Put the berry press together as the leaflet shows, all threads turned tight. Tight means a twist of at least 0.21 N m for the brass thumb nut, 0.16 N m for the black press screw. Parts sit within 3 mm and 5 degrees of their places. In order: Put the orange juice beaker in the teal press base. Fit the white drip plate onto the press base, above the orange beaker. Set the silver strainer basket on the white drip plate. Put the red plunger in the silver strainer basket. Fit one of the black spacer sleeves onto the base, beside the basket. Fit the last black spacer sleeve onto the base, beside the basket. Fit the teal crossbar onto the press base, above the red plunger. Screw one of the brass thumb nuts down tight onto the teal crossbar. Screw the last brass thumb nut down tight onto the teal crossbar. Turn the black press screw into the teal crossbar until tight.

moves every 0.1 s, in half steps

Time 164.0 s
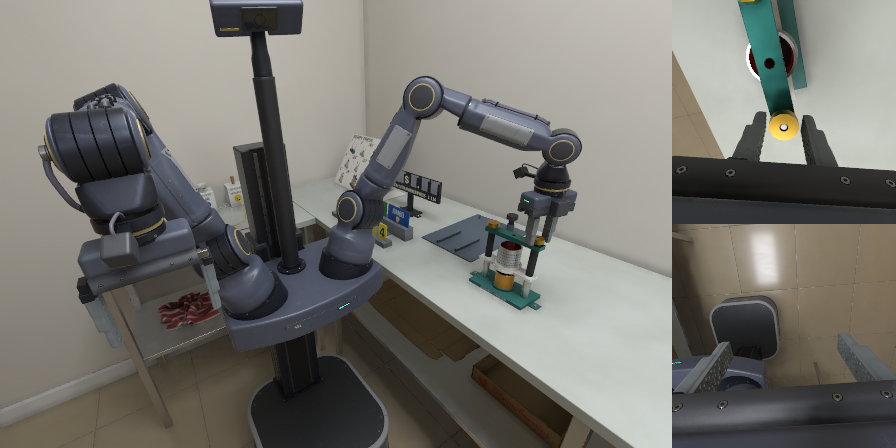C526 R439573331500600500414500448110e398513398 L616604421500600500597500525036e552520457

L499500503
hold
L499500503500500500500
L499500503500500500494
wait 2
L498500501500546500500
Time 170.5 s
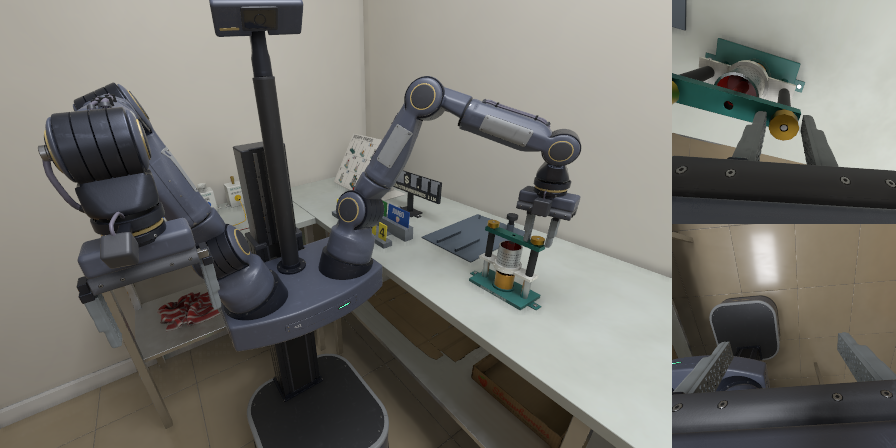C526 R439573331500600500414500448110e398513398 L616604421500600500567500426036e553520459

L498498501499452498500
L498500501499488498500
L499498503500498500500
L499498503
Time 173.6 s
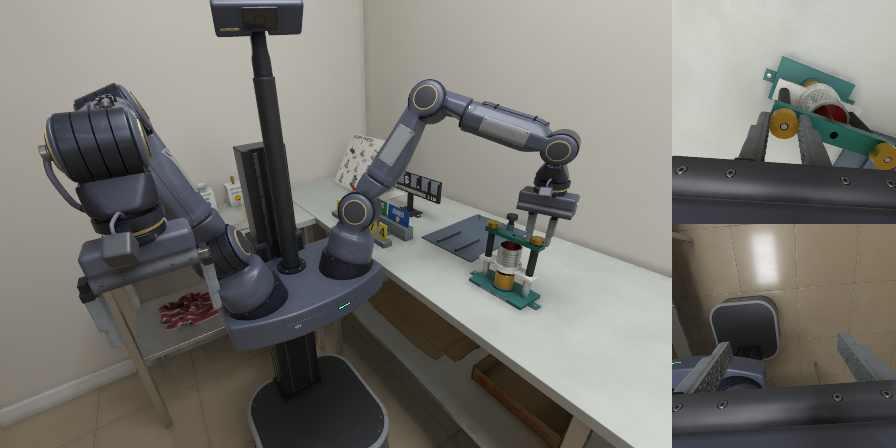C526 R439573331500600500414500448110e398513398 L616604421500600500428500570029e557523467

L498500501500570500500
L498498501500532500500
hold
hold
L498498501500500500510
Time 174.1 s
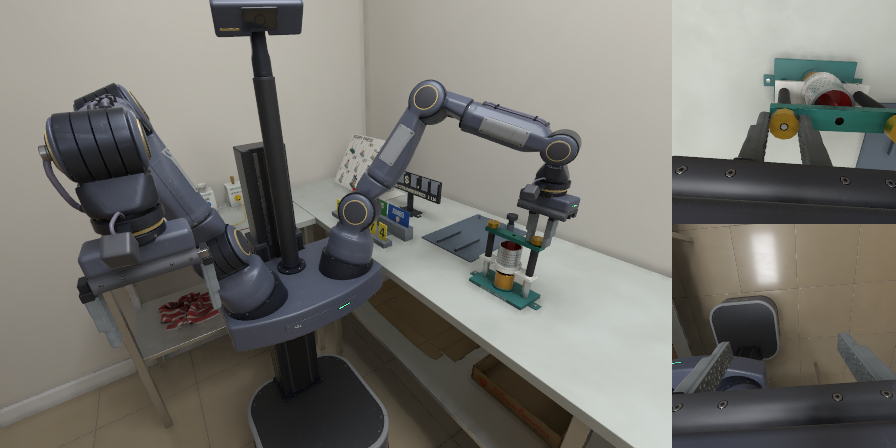C526 R439573331500600500414500448110e398513398 L616605421500600500453500588029e557523468

L498498501500500500509
hold
hold
hold
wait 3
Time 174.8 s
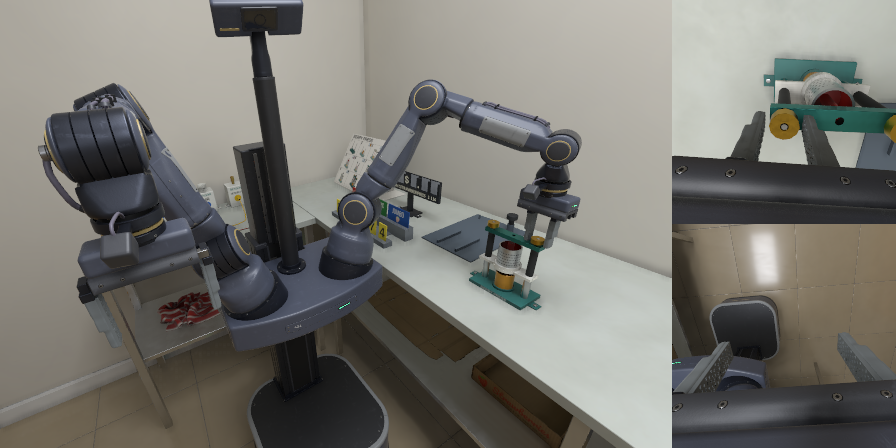C526 R439573331500600500414500448110e398513398 L616605421500600500453500588038e557523468

L497476502
L500454504500498500500
L517446513499484498500
L536458526500466500500
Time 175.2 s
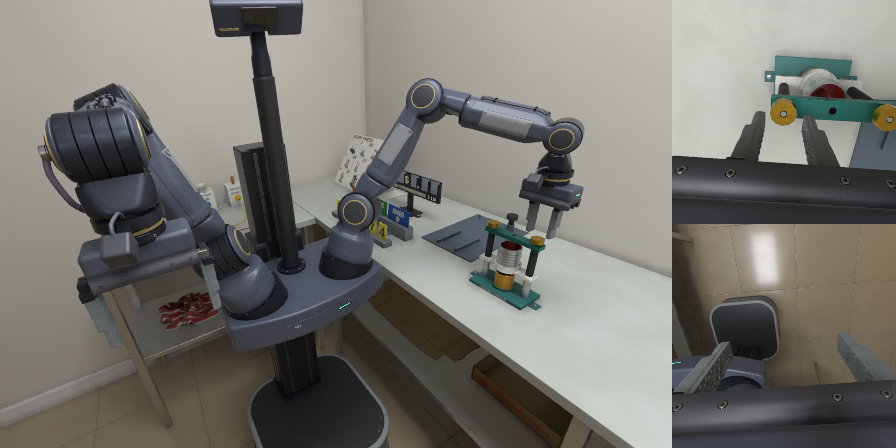C526 R439573331500600500414500448110e398513398 L618597422500600500449500586038e556523468

L566488547500438500500
L593518566500414500500e552536493
L606536575500404500500
L609540578500400500516
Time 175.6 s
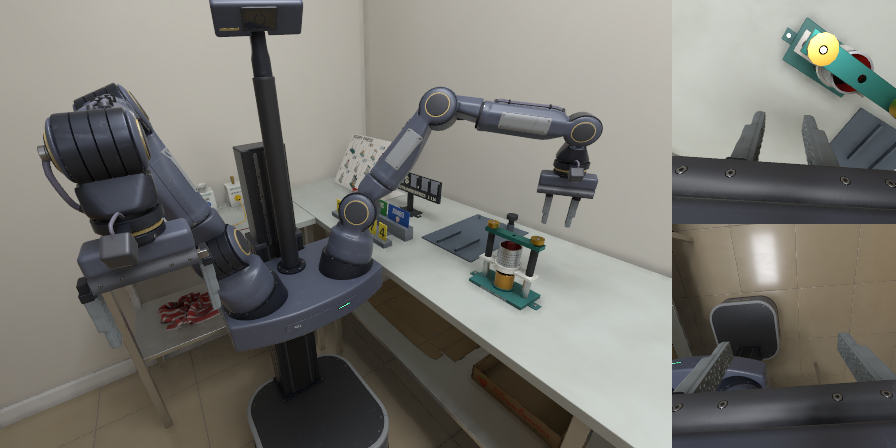C526 R439573331500600500414500448110e398513398 L632598432500600500416500554038e565529467

L607538577500400500500
L600538581502400499500
L580536590501402497500
L554534603501406497500
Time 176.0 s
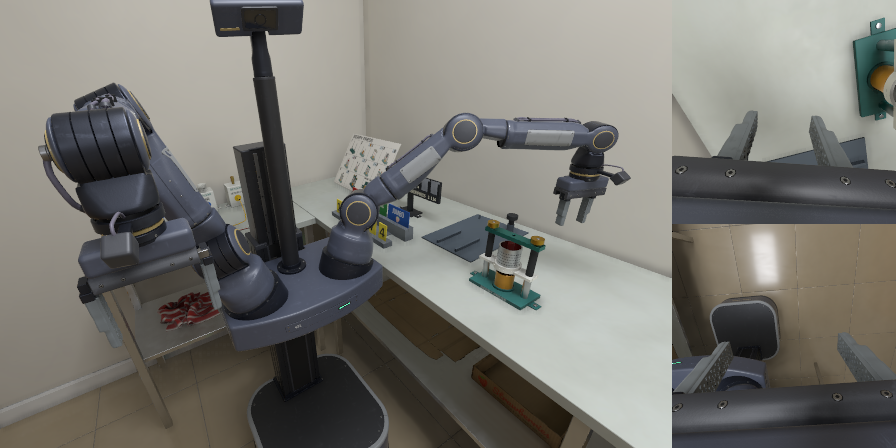C526 R439573331500600500414500448110e398513398 L656608451499600500403499475054e579545465

L522530619501410497500
L499530630500414500500
L485528635499416498500
L481530635500416500500
